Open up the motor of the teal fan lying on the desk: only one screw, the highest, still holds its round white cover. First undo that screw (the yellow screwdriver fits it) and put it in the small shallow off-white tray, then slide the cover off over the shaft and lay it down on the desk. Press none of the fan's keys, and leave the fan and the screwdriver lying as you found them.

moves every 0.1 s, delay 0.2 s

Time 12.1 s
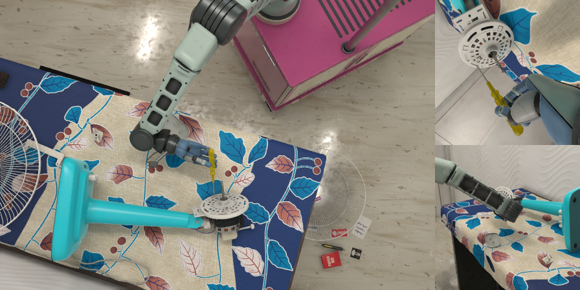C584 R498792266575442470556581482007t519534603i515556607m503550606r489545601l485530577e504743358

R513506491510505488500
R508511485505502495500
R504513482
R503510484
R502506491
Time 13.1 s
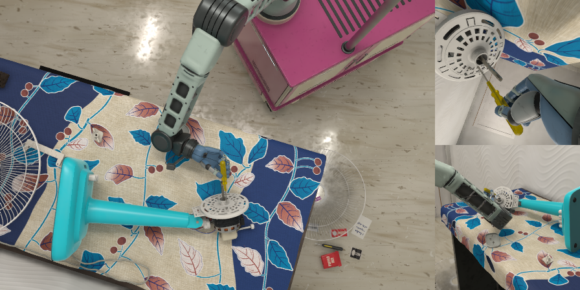C584 R506797258553433448575565493007t519534603i515556607m503550606r489545601l485530577e505745356

R499498499491499499500
R500499499495500499500
hold
R501498501499500500500
hold
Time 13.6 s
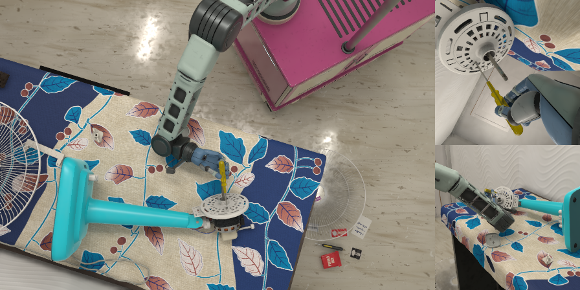C584 R505797257552425458577562485007t519534603i515556607m503550606r489545601l485530577e502749354

hold
R500498501
R499498501
R499500499
R501501496
R502501496
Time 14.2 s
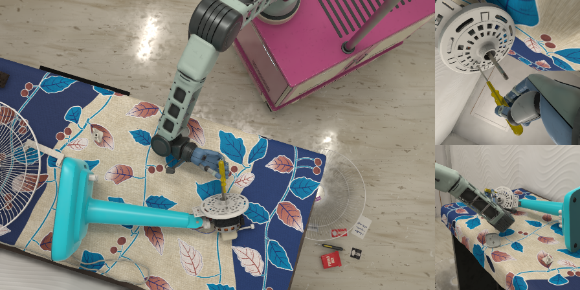C584 R505796257552425459577562485007t519534603i515556607m503550606r489545601l485530577e502749354

R501500497
hold
hold
R501500498500498505500
R500499498499496510500
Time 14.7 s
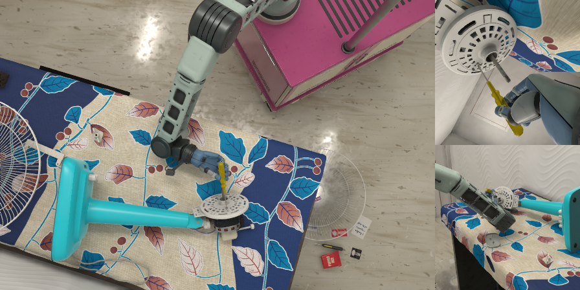C584 R505797256552425459577562485007t519534604i515556607m503550606r489544601l485530577e501750353

R500499498499494513500e507501494
R499498497498493516500
R500497497498492519500
R499497497498491522500
R500496496498490523500
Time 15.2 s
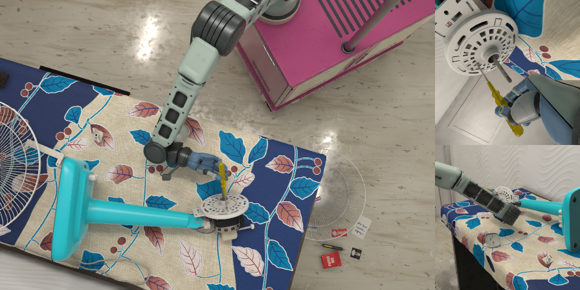C584 R505797256571438467563577490007t519534604i515556607m503550606r489544601l485530577e504750351

R501496496497489523500
R501496497497489524500
R501496497497490524500
R501496497498490523500
R502496497498489523500
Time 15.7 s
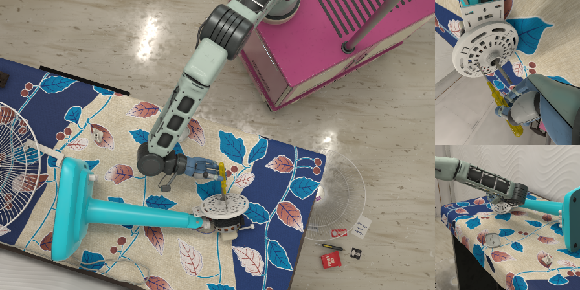C584 R505796256595472486527596494007t519534604i515556607m503550606r489544601l485530577e509750349

R503496497497490523500
R503495497497490524500e522495493
R503496497497489524500
R504497497497489523500
R504497498497490523500
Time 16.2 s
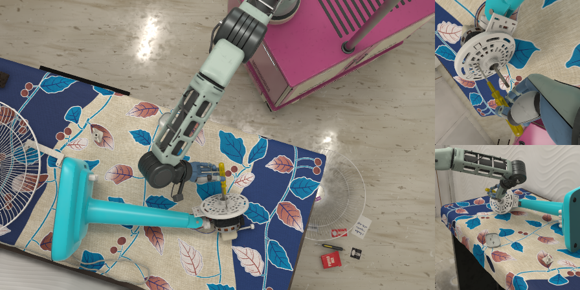C584 R506796255599510503491599491007t519534604i515556607m503550606r489544601l485530577e517747346

R504496498497490523500
R503497498498492518500
R503498498499494513500
R502499499499497507500
R502499499499499503500
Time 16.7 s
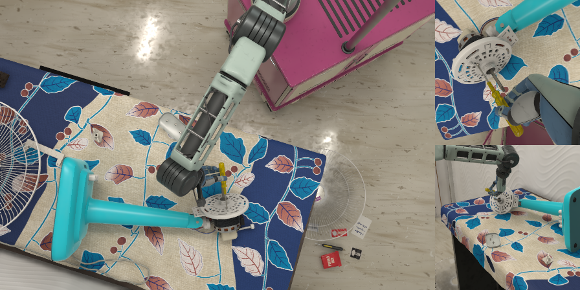C584 R507796255585549519454587481007t519534604i515556607m503550606r489545601l485530577e528743345

hold
R502500499
R502500499500500501500
R502500499499498505500
R502500499499496509500
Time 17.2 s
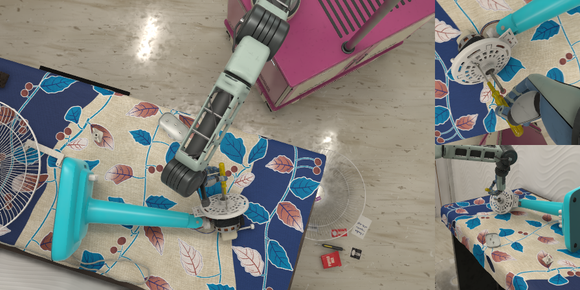C584 R507795255582553520451584480007t519534604i515556607m503550606r489544601l485530577e531742345

R503499498498494513500
R504498498498492516500
R505497499498491520500
R506498499497490523500
R506498499497489524500
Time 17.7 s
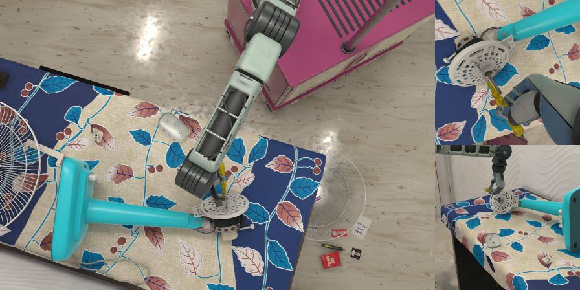C584 R507796255570567525438574473007t519534604i515556607m503550606r489545601l485530577e537739346

R506498499497489524500
R506498499497489524500
R506499499497489525500
R506499500497489525500
R506500500497489524500
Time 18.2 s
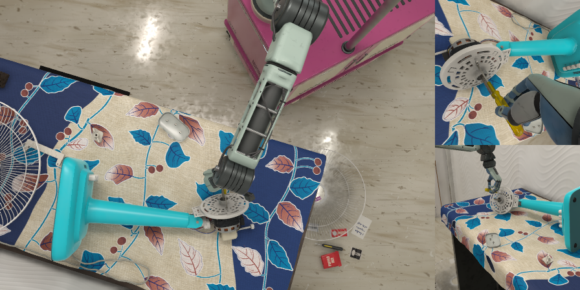C584 R508796255525592531419537454007t519534604i515556607m503550606r489545601l485530577e552732351

R506500500497488524500e536494510
R506501500497488524500
R506501501497489524500
R505501501497489524500
R506502501497489524500
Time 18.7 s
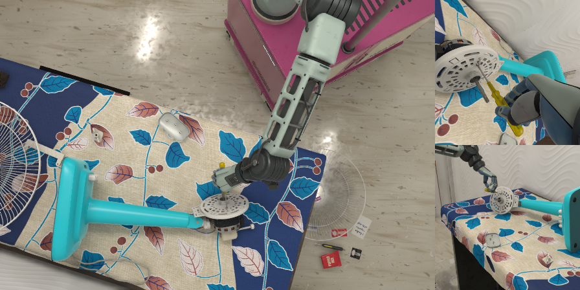C584 R508796255477594526422498437007t519534604i515556607m503550606r489545601l485530577e570728357

R505503501497489524500
R505503501498489524500
R504503501498489524500
R504503502497489524500
R504503502497489523500e570556486
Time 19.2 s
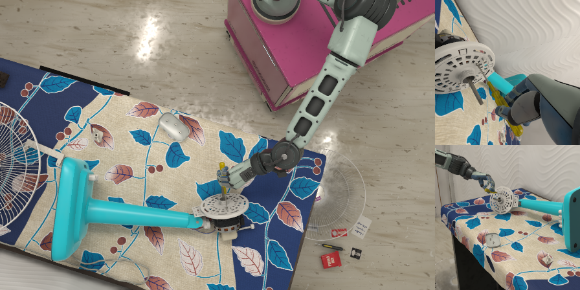C584 R508797256435575512444464425007t519534604i515556607m503550606r489545601l485530577e592732360

R503502502498490522500e563563484
R502502503498491521500e552565485
R501502504498492520500e532547489
R500503504498492521500e509519493
R499502503498491520500e498506494
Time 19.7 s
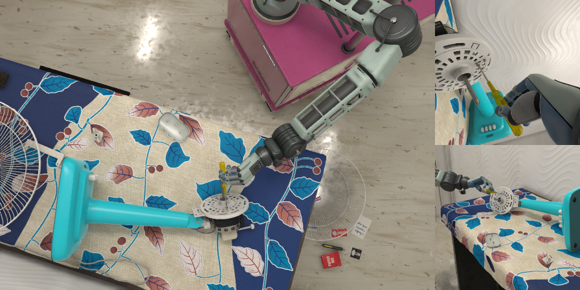C584 R509798255410543494479444420007t519534603i515556607m503550606r489545601l485530577e625760353

R500501502498492515500e498507493
R501501501499495510500
hold
hold
hold
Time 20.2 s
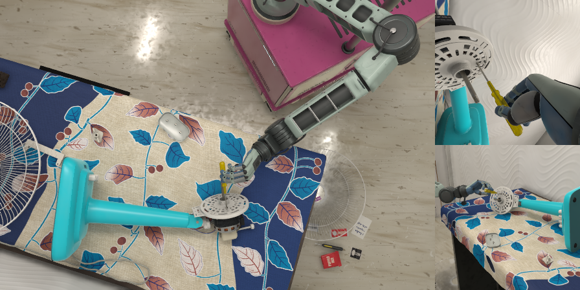C584 R509798255403516481505439421007t519534603i515556607m503550606r489545601l485530577e627767350

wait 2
R500497504
R499496506500500499500
R499494505501503491500
R499493502501507483500
R500492501502508480500
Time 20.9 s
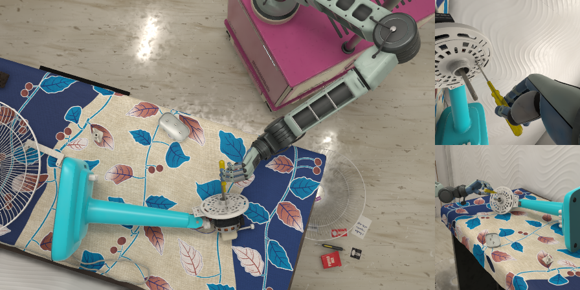C584 R508798257403519482503440420007t519534603i515556607m503550606r489545601l485530577e627766350

R501494501502508481500e501494506
R501495499501507482500e484474509
R500496498501507482500e458446515
R498496500502509480500e437433519
R499495500503510478500
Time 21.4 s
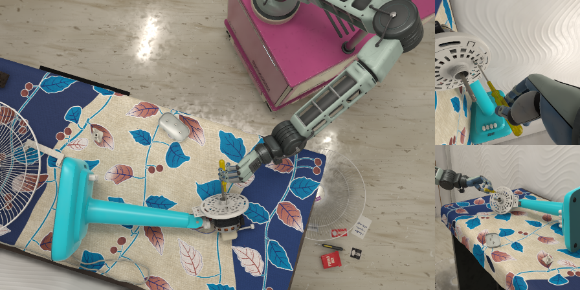C584 R508796257414552497471447420007t519534603i515556607m503550606r489545601l485530577e623756355

R498494499503511476500
R496494499503513471500
R496495500504515467500
R495494500504515465500
R495496499504515464500
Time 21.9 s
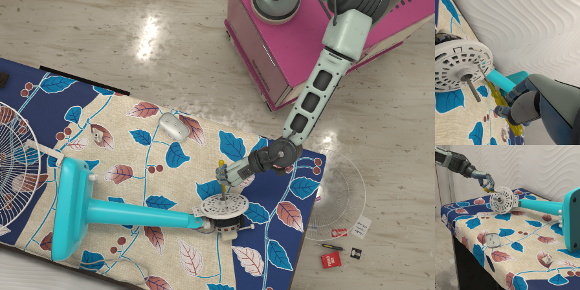C584 R508796257449585517435475429007t519534603i515556607m503550606r489545601l485530577e587728362

R494497500504516464500
R494499500504516464500
R493500501504517464500
R493502501504517465500
R493503502504517464500
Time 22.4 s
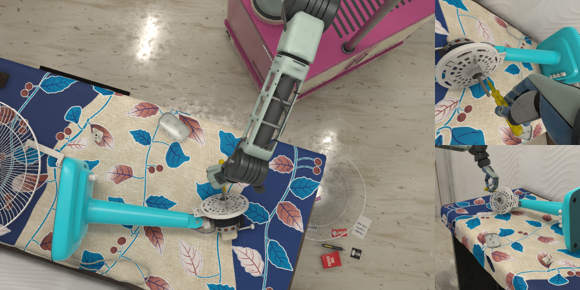C584 R507794257519594529419532451007t519534603i515556607m503550606r489545601l485530577e558728357

R494503502504516464500
R495504502504516465500
R494506502505517465500
R495506503505517464500e463520493
R496507504505517464500
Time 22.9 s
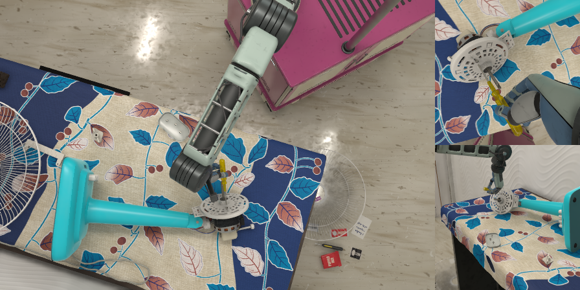C584 R507794258575563522443578474007t519534603i515556607m503550606r489545601l485530577e535737349

R498508503505517464500
R497508503505517465500
R498507503505514471500
R500507502504511477500
R501506501503508484500
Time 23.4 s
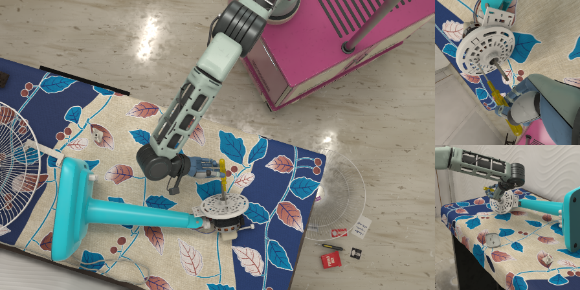C584 R506793258600501498499600491007t519534603i515556607m503550606r489545601l485530577e517744349

R500504501502505490500
hold
hold
hold
hold
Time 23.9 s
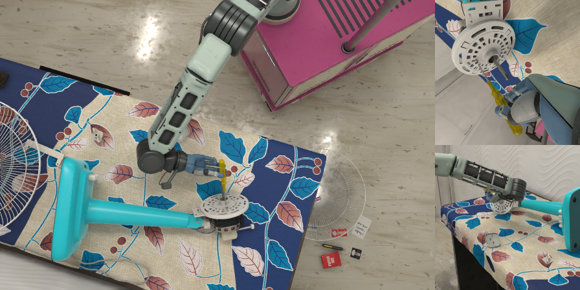C584 R505795258596475485524597494006t519534603i515556607m503550606r489545601l485530577e511746350

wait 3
R502501500501504492500
R502502500502507485500
R501503501502508483500
R502502501502508482500
R502503501502508482500e494503501
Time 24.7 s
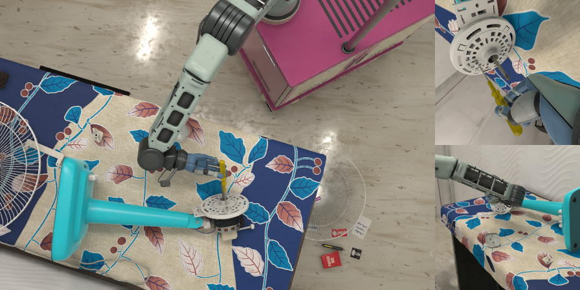C584 R506795258592465480535594494006t519534603i515556607m503550606r489545601l485530577e509747351

R503503500501507484500
R502501500501505490500
hold
hold
hold
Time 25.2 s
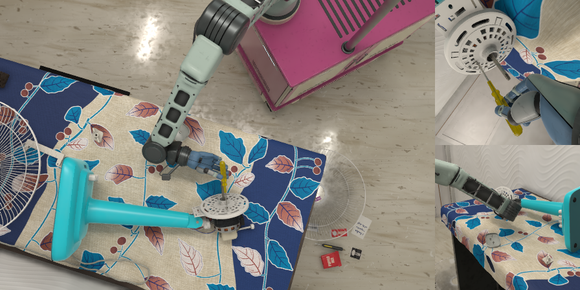C584 R506796257574442468559580491006t519534603i515556607m503550606r489545601l485530577e506748352

R500498500
R500497500
R500498498
R501499497
R501501496
R501500497
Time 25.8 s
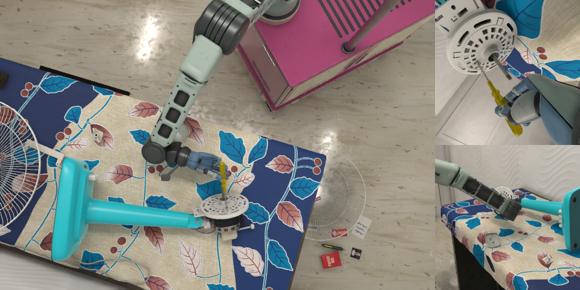C584 R506796256574441467559580491006t519534603i515556607m503550606r489545601l485530577e506748352

R501500498
hold
hold
R501499498499498505500
R501499498499496509500
R501498497499494513500
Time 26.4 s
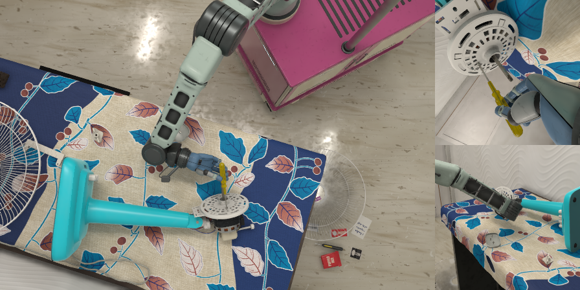C584 R505796256574441468559580491007t519534604i515556607m503550606r489544601l485530577e506749351

R501497497498493517500
R501497497497491520500
R501497497497490523500
R501496497497489525500
R503496497497489525500
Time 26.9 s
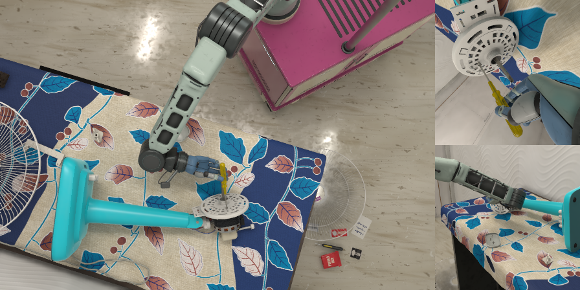C584 R506796255590462479538592494007t519534604i515556607m503550606r489544601l485530577e509749349

R503496497497489525500
R503496497497489525500
R503497497497488526500
R503497497497488526500e525494494
R504496498497489525500e527492495
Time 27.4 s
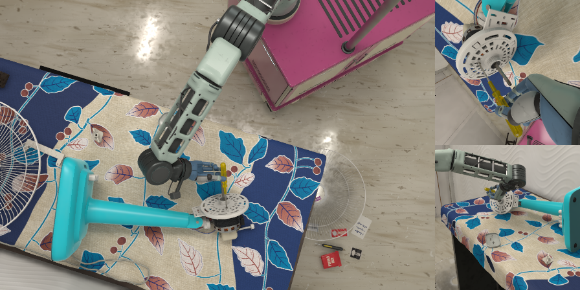C584 R507795255600505500495600492007t519534603i515557607m503550606r489544601l485530577e517747347

R505496498497489525500
R505497498497489525500
R505497498497489525500
R504498499498491520500
R503499499498494513500
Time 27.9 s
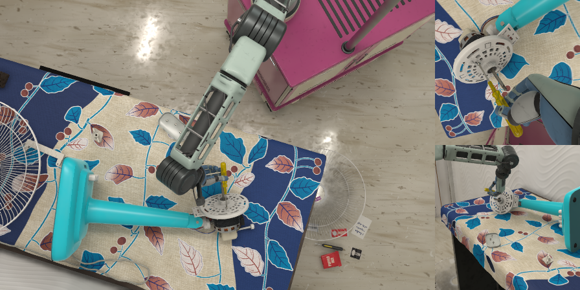C584 R508796255585549518454587481007t519534603i515557607m503550606r489544601l485530577e530742346

R502499499499497507500
hold
hold
hold
R502500499e496499502
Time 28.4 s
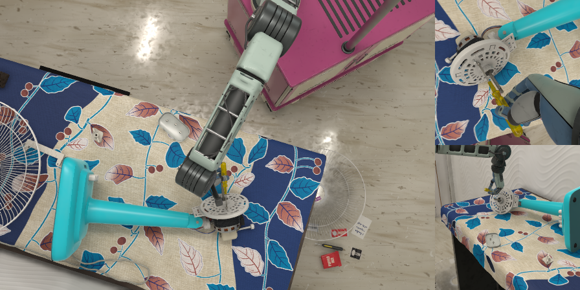C584 R508796255571566524439575474007t519534603i515557607m503550606r489544601l485530577e537739347

Re490498505
R501500499e486498506
Re486499506
R502500499499499501500e487499505
R502500499499498504500e496498504
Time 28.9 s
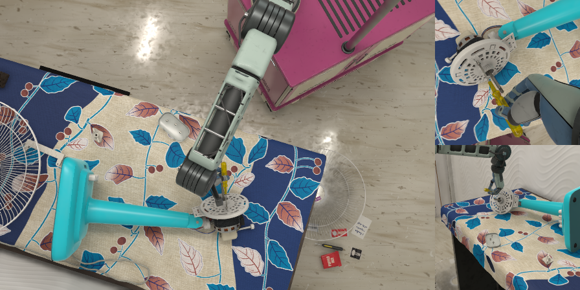C584 R508796255571566524439575474007t519534604i515557607m503550606r489544601l485530577e534738348

R503500499499496509500e506496502
R504499498498494513500e514493502
R504499498498492516500
R505499499497491519500
R505500499497490522500
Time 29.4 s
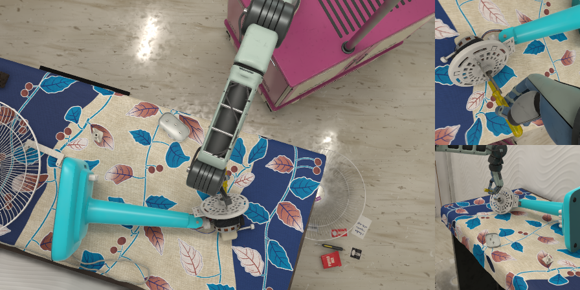C584 R508796255559576527431565468007t519534604i515557607m503550606r489544601l485530577e534736351

R506499499497489524500
R505500499497488525500
R505500499497488525500
R506500499497489524500
R506500499497488524500
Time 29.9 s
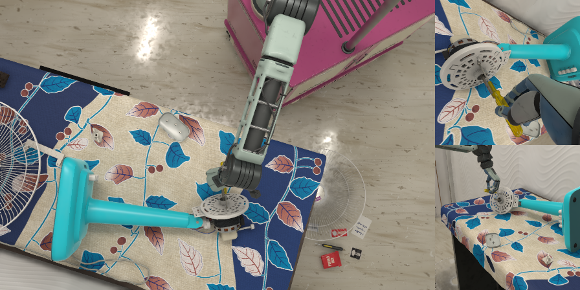C584 R508797256517594530418531451007t519534604i515557607m503550606r489544601l485530577e547729356

R506502500497488525500
R505502500497489525500
R505502500497489524500
R505503500497488524500
R505503500497488525500
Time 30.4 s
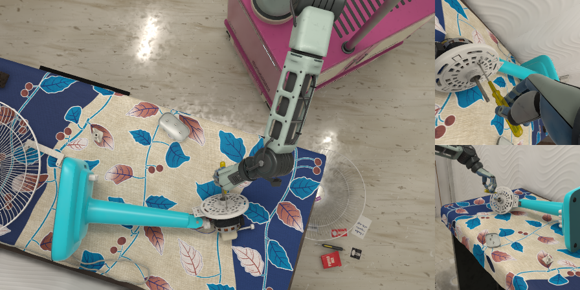C584 R508797256470592523425492435007t519534604i515557607m503550606r489544601l485530577e562725361

R504503500497488525500
R504503501498488524500e528505499
R503504501498488524500e525507497
R502504501497489524500
R502504501497489524500
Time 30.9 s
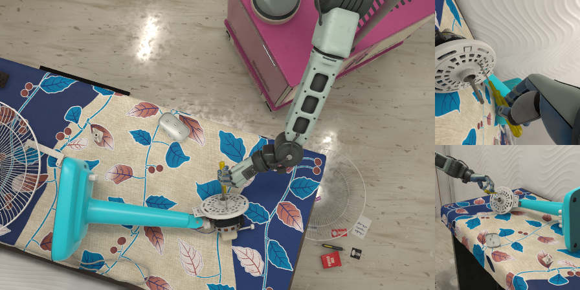C584 R508798256429570508451459423007t519534603i515557607m503550606r489544601l485530577e578725363

R501504501498489524500
R500503501498489524500
R500502501497489524500
R501502501498491519500
R501502501499493513500
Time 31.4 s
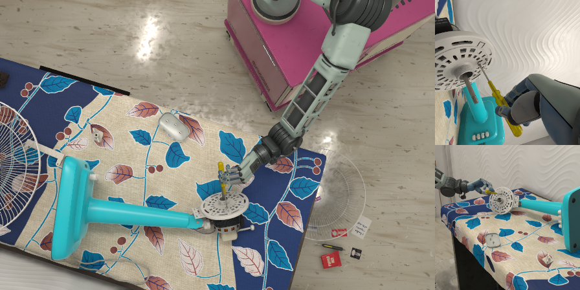C584 R508798256406532488490441420007t519534603i515557607m503550606r489545601l485530577e589732359

R500500500499496508500
hold
hold
R501498503
R500497505500500499500
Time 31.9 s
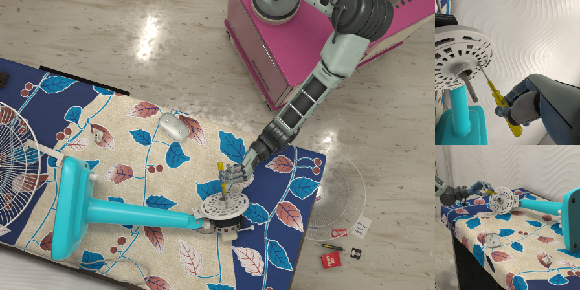C584 R508799256403515480507439421007t519534603i515557607m503550606r489545601l485530577e592736354

R501494504501505493500e501493509
R502493503503511485500
R502492502504514475500
R499492501503515468500
R499492499503515465500
